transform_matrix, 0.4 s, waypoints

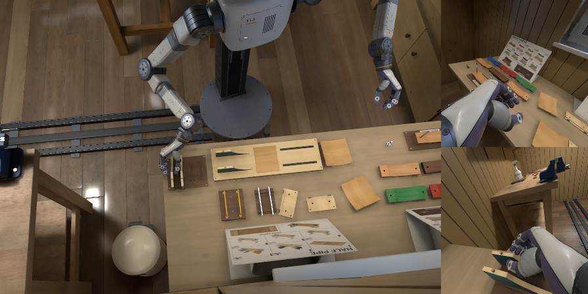R 482 -499 65, 79 -19 -58, -23 -97 0, 18, tips 15 31 125, 21 63 125, 4 64 125, -12 64 122, -27 66 109. L 539 381 202, 54 -57 -62, -73 -68 0, 18, tips 15 -30 124, 21 -64 125, 4 -63 125, -12 -64 121, -27 -66 109. Base. Camera 954 -473 1528, -33 13 -94, 34 94 1
right matrix: 0.568 -0.233 0.789 0.482 -0.138 -0.973 -0.187 -0.499 0.811 -0.002 -0.585 0.065; gripper: 0.018; thumb: 0.015 0.031 0.125; index: 0.021 0.063 0.125; middle: 0.004 0.064 0.125; ring: -0.012 0.064 0.122; little: -0.027 0.066 0.109
left matrix: 0.421 -0.729 0.540 0.539 -0.453 -0.685 -0.571 0.381 0.786 -0.004 -0.618 0.202; gripper: 0.018; thumb: 0.015 -0.030 0.124; index: 0.021 -0.064 0.125; middle: 0.004 -0.063 0.125; ring: -0.012 -0.064 0.121; little: -0.027 -0.066 0.109
base: 0.000 0.000 0.000

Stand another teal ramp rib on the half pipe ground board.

right matrix: 0.568 -0.240 0.787 0.489 -0.143 -0.971 -0.193 -0.502 0.811 -0.003 -0.585 0.057; thumb: 0.015 0.030 0.125; index: 0.021 0.064 0.126
left matrix: 0.420 -0.729 0.540 0.539 -0.452 -0.684 -0.572 0.381 0.786 -0.004 -0.618 0.202; middle: 0.004 -0.064 0.125; little: -0.027 -0.065 0.110
